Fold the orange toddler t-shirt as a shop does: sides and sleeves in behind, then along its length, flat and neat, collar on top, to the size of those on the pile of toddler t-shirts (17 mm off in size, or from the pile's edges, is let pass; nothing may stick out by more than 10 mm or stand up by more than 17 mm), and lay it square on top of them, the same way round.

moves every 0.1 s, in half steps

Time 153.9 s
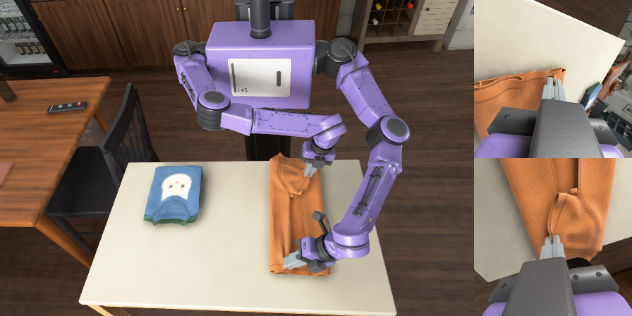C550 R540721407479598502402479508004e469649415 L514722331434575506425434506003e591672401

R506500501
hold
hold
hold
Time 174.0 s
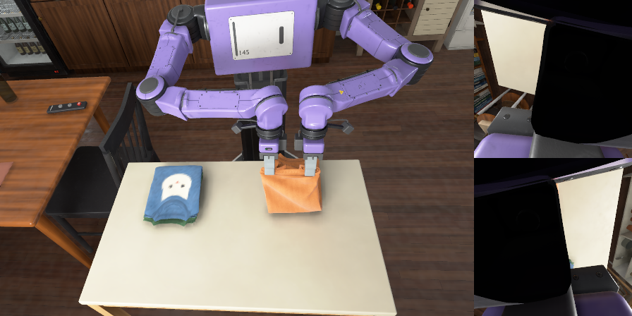C550 R507686384498598479490479403004e429641424 L534686381498598479510521597006e607639435

hold
hold
hold
B500500500
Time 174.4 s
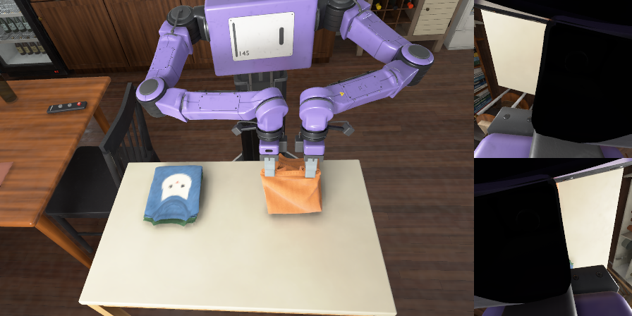C550 R507686383498598480490479403004e429641423 L535686381498598480510520597006e607639435

R500500500
hold
R503500499498500499500 L504500500498500499500
R513496500496498500500 L513496502496498500500
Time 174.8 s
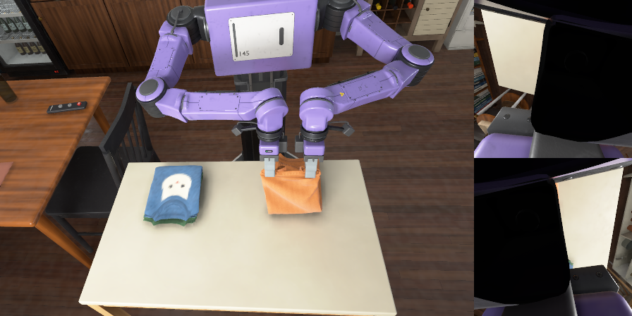C550 R507686383498598479490479403004e429641423 L535686380498598479510521597006e607639435

R526492502490498502500 L525494503490498502500
R538490500485496504500 L536492504486496502500
R537492502480496504500 L538494505481496502500
R531496504477498502500e517502497 L533496509479496503500
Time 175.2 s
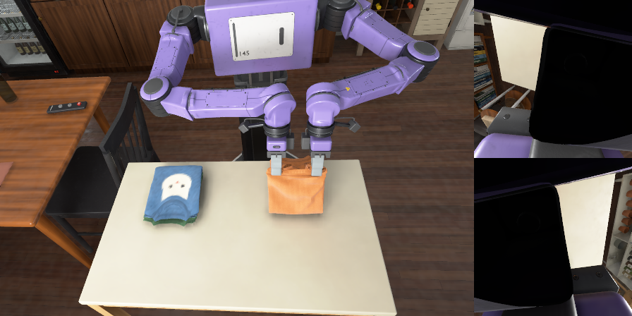C550 R512685383497596472492472404004e433640423 L540685381498596472508528596006e612639438

R521502512475498501500e506510501 L521502517477498502500
R513510520475500501500 L513508524477500502500
R507516528475500501500 L507516532477500502500
R505522536477500502500 L504524538477500502500e529524536
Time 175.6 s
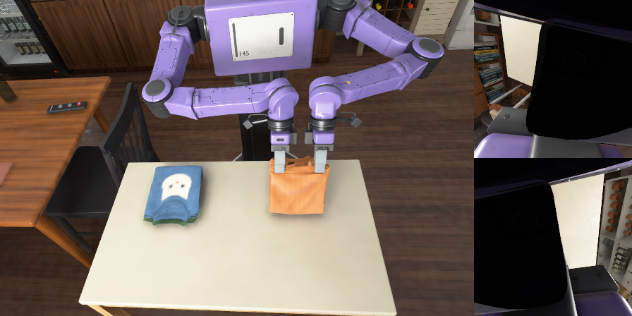C550 R514686386497592460492460409004e433641423 L542686384497592461507540592006e618640443

R503530544478500500500 L504530542477500502500
R501534547479500501500e495520506 L502534546477500502500
R501538549479500501500e497524507 L501536547477500502500
R501538549479500503500e502524505 L500538547478500500500
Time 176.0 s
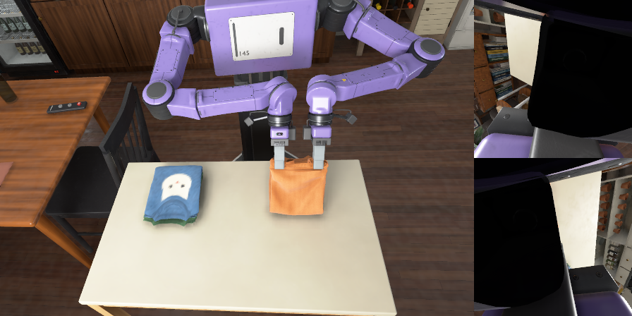C550 R514692393496586450493450414004e432644424 L542692391496586449507551586006e622644449

R502536546477500502500e506522505 L500538545478500500500
R503536544477500502500e509522504 L500536540479500503500
R503536539477500502500 L503534539479500503500
R502536537479500503500 L502534537479500503500
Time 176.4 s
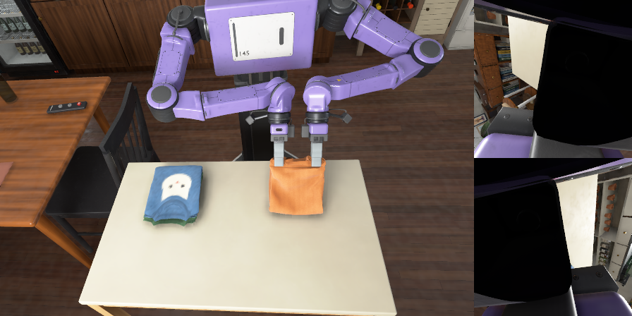C550 R515697400495580440493440421004e433647424 L542697397495580440506560580006e625647454

R503536535479500503500 L502534537479500501500
R503536535479500501500 L501536534479500501500
R501536534479500501500e518528509 L502538532479500501500
R502536532479500501500e520532510 L502538532479500503500
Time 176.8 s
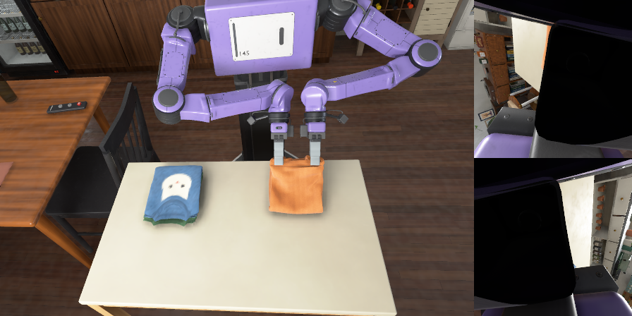C550 R515703405494573432494431428004e436650425 L543703402495573432506569573006e627650458

R502538532477500502500e522534510 L502538532477500502500
R503538530477500502500e523534511 L502538532477500502500
R502536528477500502500e523534513 L499536530477500502500e500512509
R503534526479498501500 L498534528480500504500e490482471
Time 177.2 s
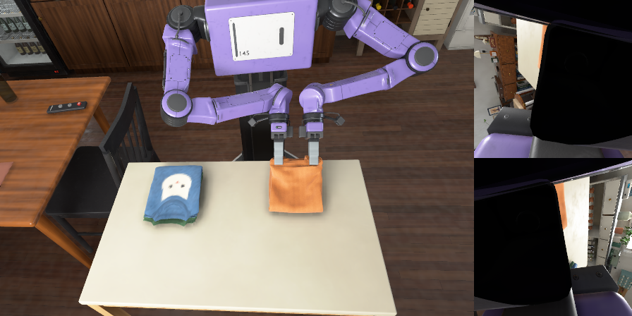C550 R515708409494564423495423436004e440656427 L543708407494564423505577564006e627654462

R502530523481498502500 L494530526483500503500e472442420
R501530521481500502500 L500530522481500502500e450418387
R499532520479500501500 L506532519480500499500e432418380
R500530518479500501500 L513530515480500499500e426438400
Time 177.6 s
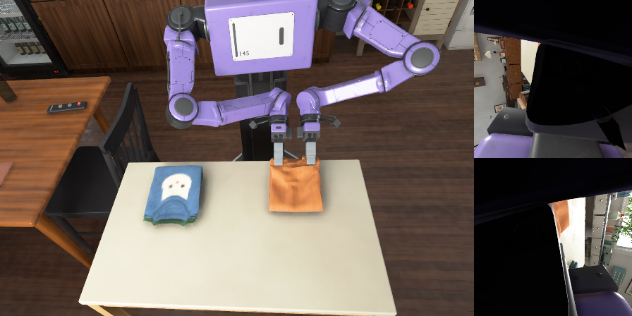C550 R515713412493556417495417444004e443661429 L542713411493556417503583556006e622645449

R502526519481500502500 L512526512483500498500e435460424
R502518514486500502500 L507518508487500498500e452482452
Le469492472
L502504501
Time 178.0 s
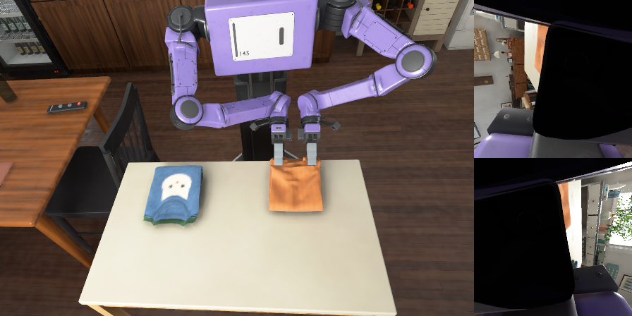C550 R516716414493550414496413450004e445665431 L543716412493550414504587550006e613640439

hold
R500500500
hold
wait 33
R499500502498500499500 L500500504497500501500
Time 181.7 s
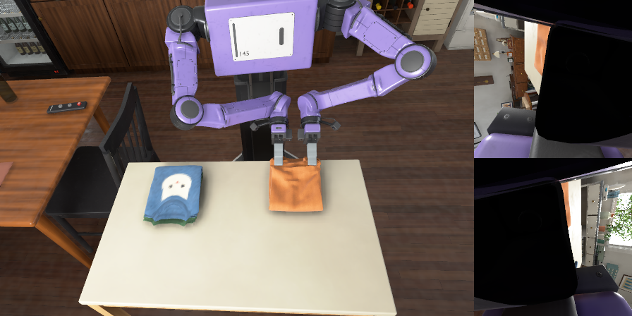C550 R516716414493550413496413450004e445665431 L544716412493550414504587550006e613640438

R499502506496500500500 L499502506496500500500e495506497
R499504511494500499500 L501502512493500501500e487508494
R502504514491500500500 L500504513491500500500e485510490
R502506519491500500500 L503504517490500502500e480512490
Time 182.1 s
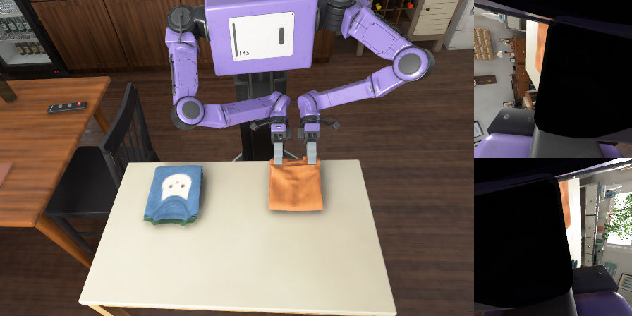C550 R516717416493547412496412453004e445666432 L544717414493547412504588547006e611641438

R502504519488500501500 L502506519490500502500e479518492
R501506521488500501500 L501506521488500501500e479520492
R501506521488500501500 L501506521488500501500e482524496
R501506521488500501500 L501506521488500501500e482524496
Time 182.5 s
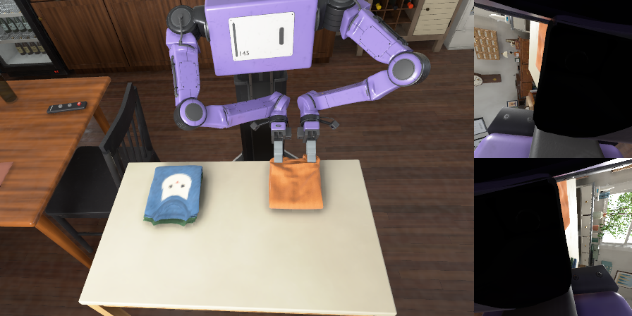C550 R516718419493542410496409458004e446670435 L544717417492542410503591542006e609644437

R501506521488500501500 L501504521488500501500e486524497
R501504516 L500504518e484518497
R500504513493500501500 L500504513494500499500e487516498
Le490508497
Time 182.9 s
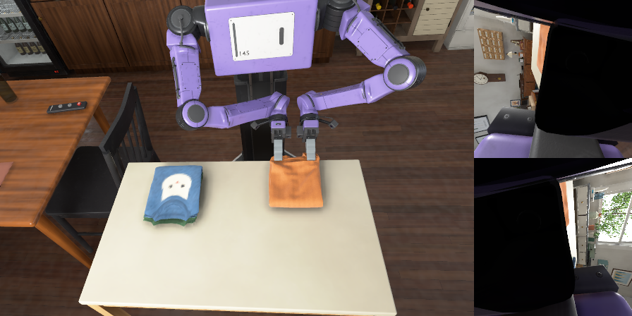C550 R516718421493538408497407462004e447673438 L544718419492538408503593538006e606647436

hold
hold
hold
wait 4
R500500500500500500520 L500498500499500502518
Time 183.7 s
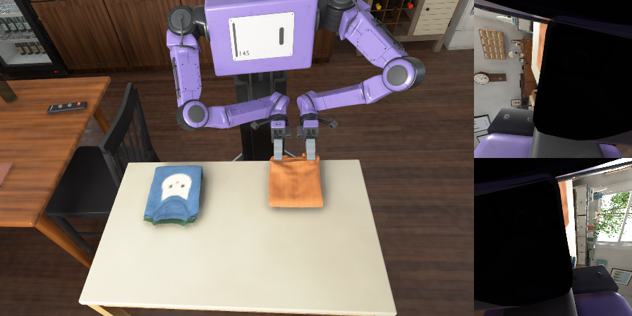C550 R516718422493537407497407463004e447674439 L544718419492538408503593537006e606647436

R500496500 L500496500e496498498
R500494500 L500494500e492494494
Le492494494
hold
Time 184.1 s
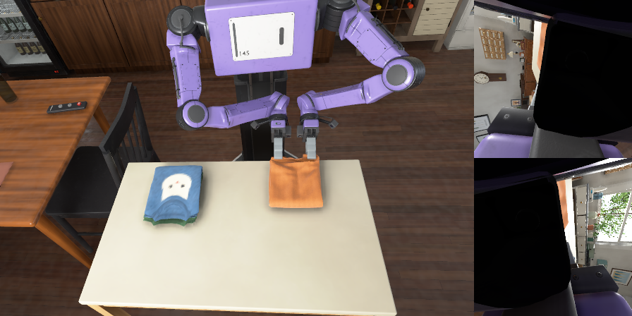C550 R516718422493537408497407463024e447674439 L544718419492537407503593537024e605646435

L500498500
hold
hold
R501500507 L501500507e496502498
R500500513 L500500513e493504497
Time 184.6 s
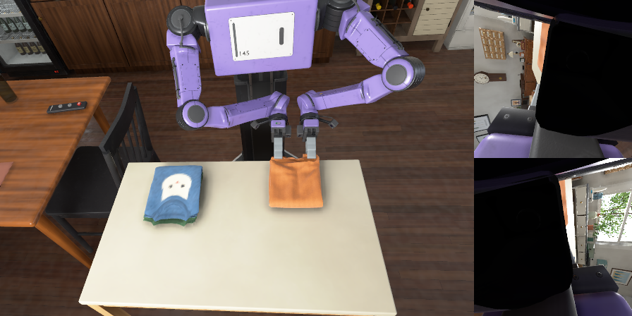C550 R516718422493537407497407463024e447674439 L544718420492537407503593537024e605646435

R502498523 L502500523e492508498
R501498530 L503498530e493512501
R503498535 L502498537e490516502
R503498539 L503498539e488518501
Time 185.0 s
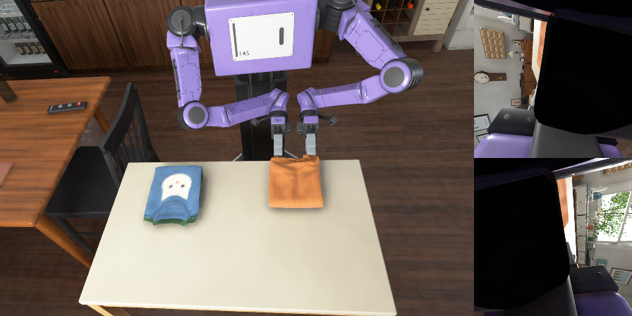C550 R517717426493537408497407463024e447677442 L545717424492537407503593537024e604647435

R504496542 L502496541e487518500
R504494542 L504494542e487516500
R504492542 L503490539
R503490539 L502488537
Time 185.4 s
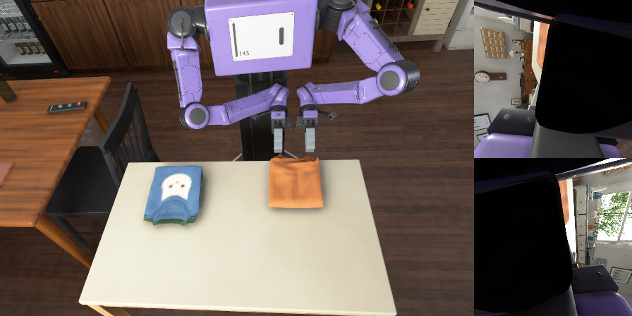C550 R517717433493538408497407463024e446682447 L545716431492537408503593537024e602650435

R502490532 L502490532
R501490525 L501490525
L501494516
hold
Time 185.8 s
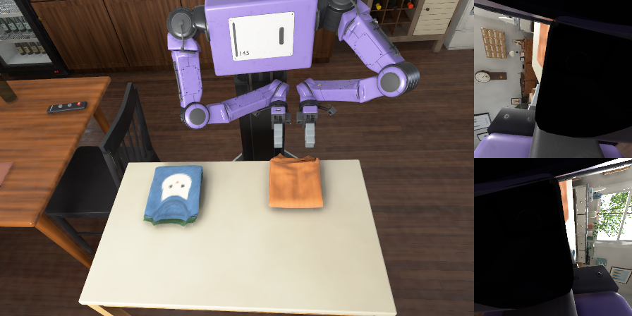C550 R517715437493537408497407463024e445686453 L545715434492537408503593537024e604652437

hold
hold
hold
R500496500 L500496500
R500482500e497486505 L500482500e500484500
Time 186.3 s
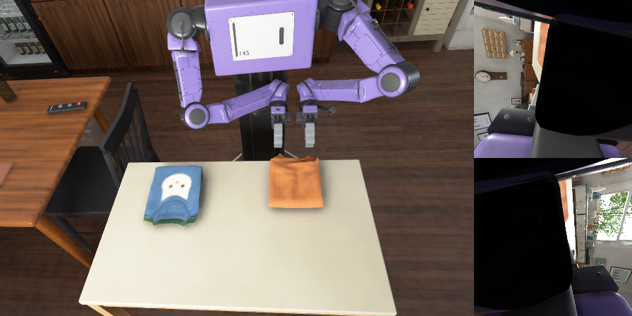C550 R517715437493537407497407463024e445687453 L545715434492537407503593537024e604652437

R500464500e497468505 L500464500e500466500
R499448502e497452505 L500446500e500450500
R499442502e499444502 L499442502e500444500
R499446502e500444500 L499446502e497446501
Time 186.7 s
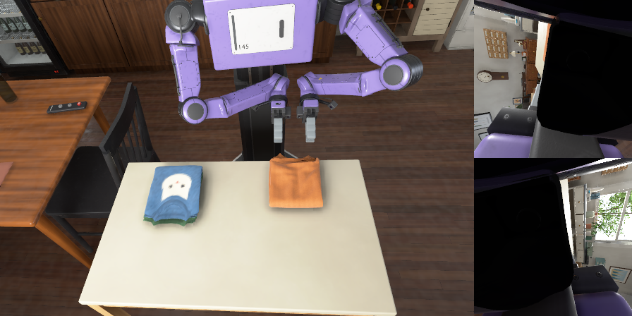C550 R517707437493537407497407463024e445681454 L545707435492537407503593537024e604646437

R500462500e500458500 L500462500e497462501
Re502476501
hold
L500498500
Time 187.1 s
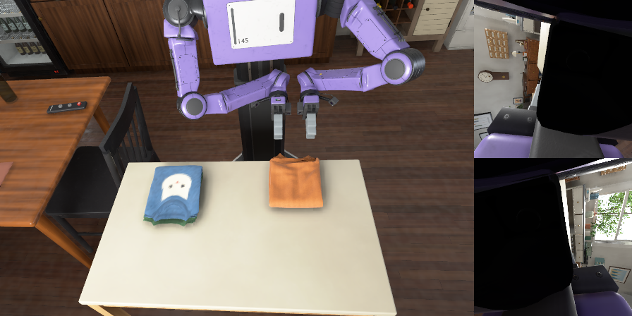C550 R517704437493537408497407463024e445676454 L545704435492537407503593537024e604641437

hold
hold
R499500493504500500531 L499500493505500498531
R500502482511500501500 L498502481512500499500
R498504468519500498500 L495504469519500498500
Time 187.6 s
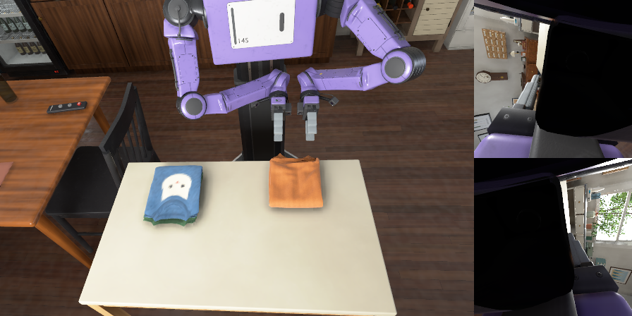C550 R517704435493540409497408460055e445675453 L545704433492540409503592540055e603640436

R497506456526500497500 L494506457526500497500
R496508449533500496500 L495508451533500496500
R496508445537500498500 L496508445538500496500
R497508443539500497500 L495508442539498497500
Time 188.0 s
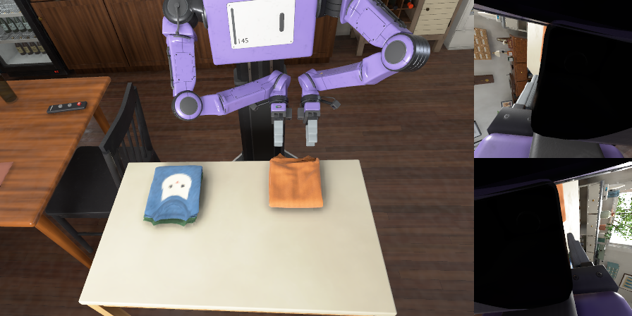C550 R517705428493554416496416446055e443669444 L545706426493554416504584554055e598625429

R495510442541500498500 L495510442542498496500
R496510440544500497500 L496510440544498497500
R497510438546500496500 L494510439546500496500
R496510436546500496500 L494510439548500497500
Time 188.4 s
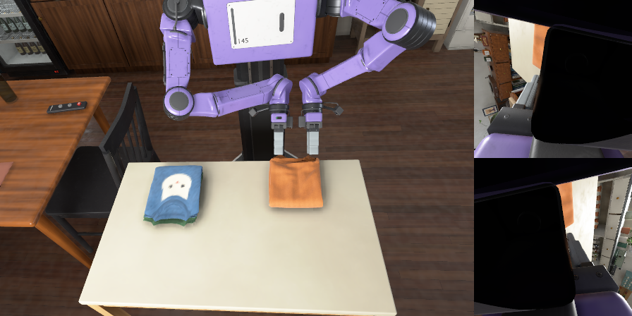C550 R516707419494572431495430428055e440658435 L544707416495572430506570571055e593606427

R497510438547500494500 L494510439548500497500
R495510442545500495500 L492512443546500498500
R497512447543500494500e473472487 L491514449543500499500
R497520456538500494500e480486495 L492520456540500500500
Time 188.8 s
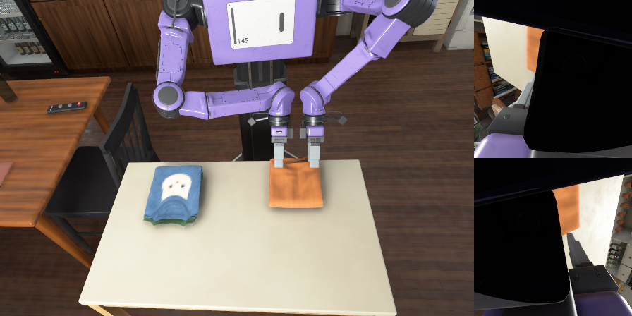C550 R515709410495586450493449414055e435650430 L543710407497586449507551586055e590592429

R498530463533500496500e487498500 L494530466536500500500
R499542475524500496500e494504504 L496540476527500500500
R499550484516500499500e501512507 L496548485
R499548493 L499546493
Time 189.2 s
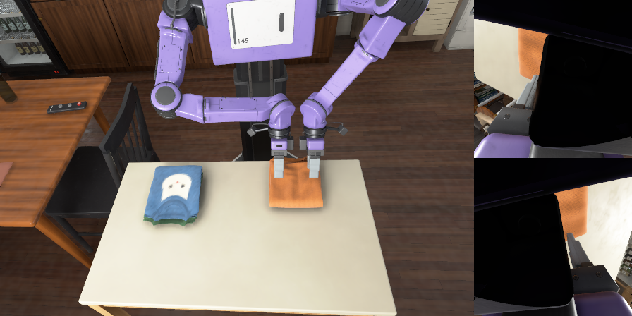C550 R515716406496592461492461408055e434651431 L543716404497592461507539592055e584590428

R499540497 L501540498
R500526500 L502526501
hold
hold
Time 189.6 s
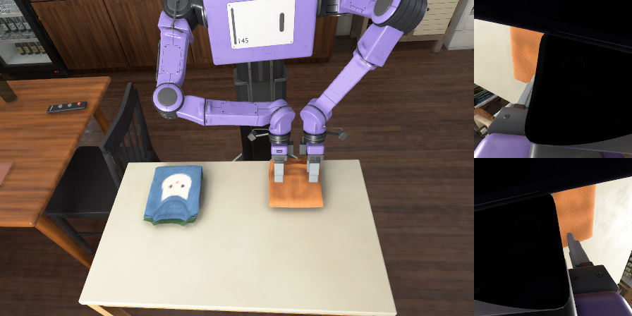C550 R515720406496592462492462408055e435652431 L543720403497592462507538592055e584595426

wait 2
R500502500 L500502500
R500504500 L500504500
L499504502
R501504503 L499504502
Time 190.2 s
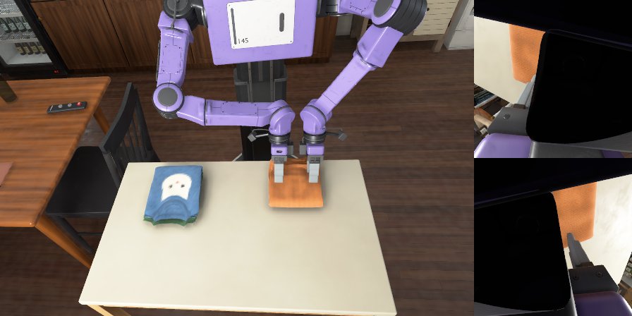C550 R515720406496592462492462408055e435652431 L543720403497592462507538592055e584595426

R500502504 L500502504
R500502509 L501502507
R501500512 L501502512
R500500513 L500500513
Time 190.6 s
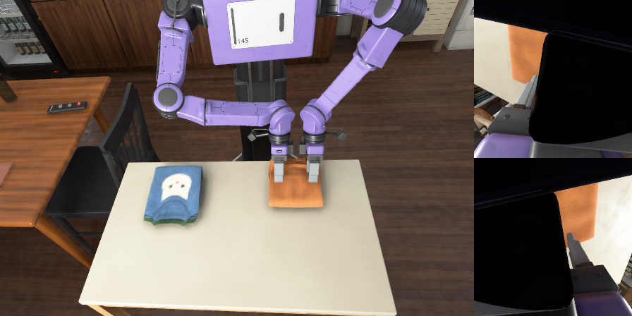C550 R515721407496592462492462408055e435652432 L543721404497592462507538592055e584596426

R500500513 L500500513
R501500512 L500500513
hold
hold
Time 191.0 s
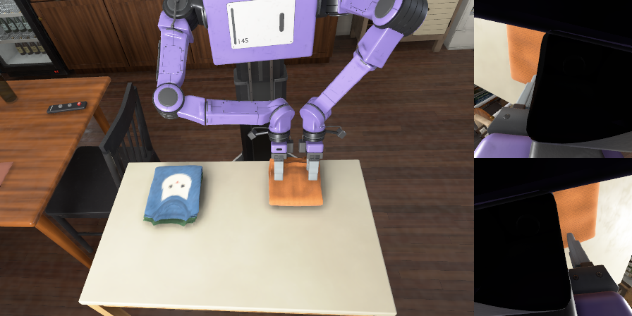C550 R515721408496592462492462408055e435652432 L543721406497592462507538592055e585596426

R501500503
hold
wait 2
R501500503 L501500503
R501500507 L501500507
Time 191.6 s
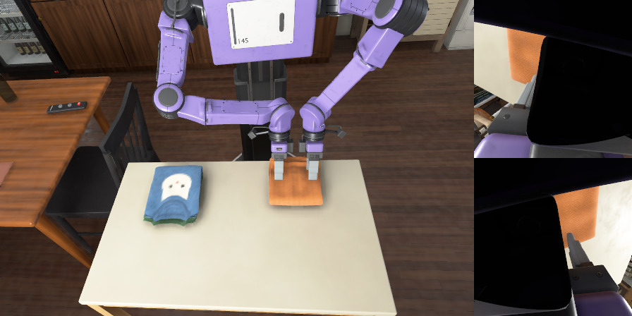C550 R515721409496592462492462408055e435653432 L543721406497592462507538592055e585596426

R501500512e497508505 L501500512
R502500514 L502500514
R501500516 L501500516
R500500518 L502500519
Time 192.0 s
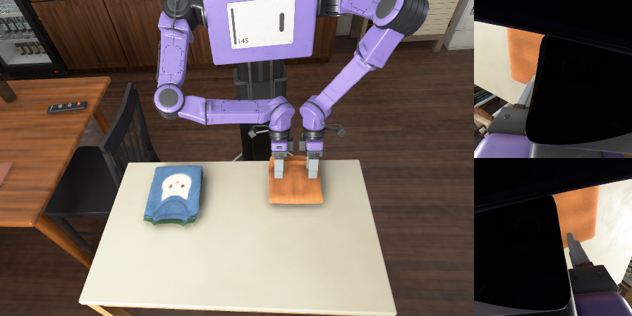C550 R516720410496592462492462408055e435653432 L543721408497592462507538592055e585596426

R501502521 L502500519
R502502519 L502500519
R501502516 L501500516
R500500513 L500500513
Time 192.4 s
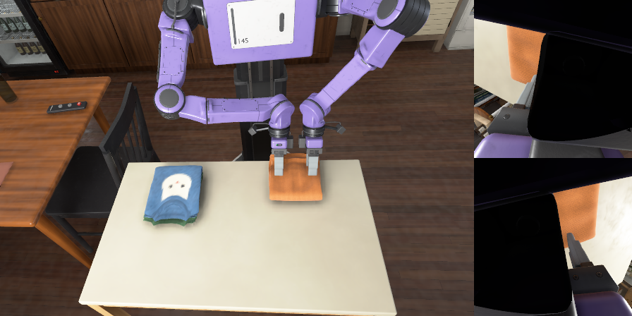C550 R516721413496592462492462408055e435654432 L543721411497592462507538592055e586597426

R500500509
hold
hold
hold
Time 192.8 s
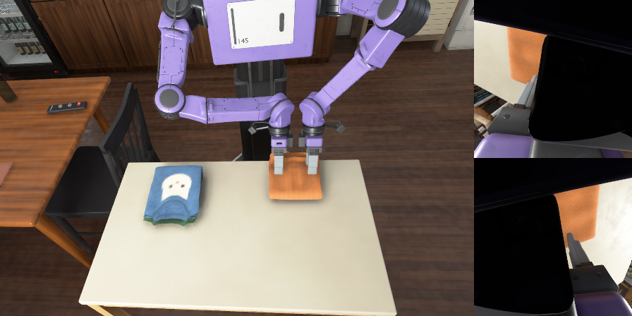C550 R516721414496592462492462408055e435654433 L543721412497592462507538592055e586597426

R500488500500500500509 L500488500500500500509
R500474500498500499500e495494497 L499476502
R501460503496500500500e495492496 L501462503497500501500
R500456504493500501500e495492496 L502456505493500501500
